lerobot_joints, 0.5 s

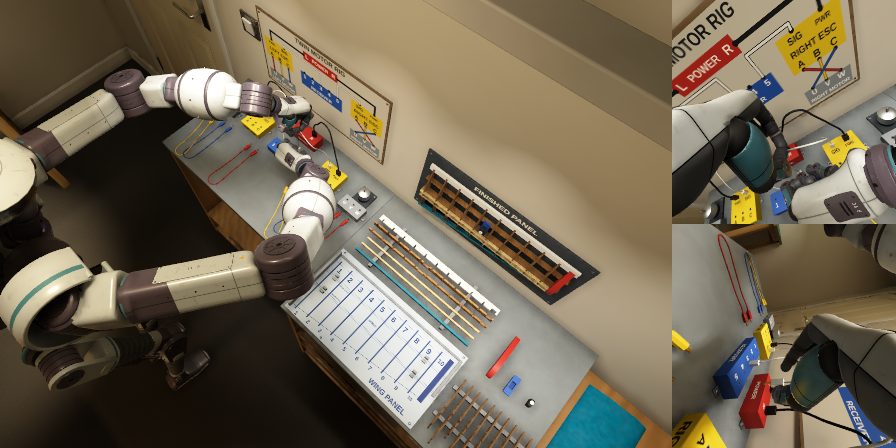R joints 124 39 -131 89 34 25 4, 835 -75 105, 65 38 -66, -29 92 25, 14, tips 21 34 153, 23 82 155, 9 55 93. L joints 101 15 -70 86 42 -89 63, 843 -94 227, 0 -1 -100, -100 -1 0, 0, tips 24 -50 134, 28 -65 136, 9 -56 79. Torso joints 468. Base. Camera 286 -821 1421, 30 31 -90, 70 -71 -1
{"right_j1.pos": 124.1, "right_j2.pos": 39.3, "right_j3.pos": -131.3, "right_j4.pos": 88.9, "right_j5.pos": 34.3, "right_j6.pos": 25.0, "right_j7.pos": 3.9, "right_grip.pos": 12, "right_thumb_x.pos": 21.3, "right_thumb_y.pos": 33.9, "right_thumb_z.pos": 153.3, "right_index_x.pos": 22.9, "right_index_y.pos": 81.9, "right_index_z.pos": 154.6, "right_middle_x.pos": 8.9, "right_middle_y.pos": 54.6, "right_middle_z.pos": 93.0, "left_j1.pos": 101.1, "left_j2.pos": 15.5, "left_j3.pos": -70.1, "left_j4.pos": 86.0, "left_j5.pos": 42.4, "left_j6.pos": -88.5, "left_j7.pos": 62.8, "left_grip.pos": 0, "left_thumb_x.pos": 23.8, "left_thumb_y.pos": -50.4, "left_thumb_z.pos": 133.8, "left_index_x.pos": 27.7, "left_index_y.pos": -65.2, "left_index_z.pos": 135.7, "left_middle_x.pos": 8.7, "left_middle_y.pos": -55.7, "left_middle_z.pos": 79.0, "t1.pos": 467.8, "forward.pos": 0.0, "left.pos": 0.0, "turn_left.pos": 0.0}

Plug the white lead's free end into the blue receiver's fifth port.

{"right_j1.pos": 122.8, "right_j2.pos": 38.5, "right_j3.pos": -130.5, "right_j4.pos": 87.0, "right_j5.pos": 33.9, "right_j6.pos": 25.6, "right_j7.pos": 4.2, "right_grip.pos": 12, "right_thumb_x.pos": 21.8, "right_thumb_y.pos": 34.0, "right_thumb_z.pos": 153.3, "right_index_x.pos": 22.6, "right_index_y.pos": 81.9, "right_index_z.pos": 154.5, "right_middle_x.pos": 8.8, "right_middle_y.pos": 54.7, "right_middle_z.pos": 93.2, "left_j1.pos": 101.0, "left_j2.pos": 15.5, "left_j3.pos": -70.1, "left_j4.pos": 85.9, "left_j5.pos": 42.4, "left_j6.pos": -88.5, "left_j7.pos": 62.8, "left_grip.pos": 0, "left_thumb_x.pos": 26.0, "left_thumb_y.pos": -63.7, "left_thumb_z.pos": 126.0, "left_index_x.pos": 30.3, "left_index_y.pos": -52.5, "left_index_z.pos": 127.7, "left_middle_x.pos": 8.7, "left_middle_y.pos": -55.4, "left_middle_z.pos": 79.7, "t1.pos": 468.6, "forward.pos": 0.0, "left.pos": -0.1, "turn_left.pos": 0.0}
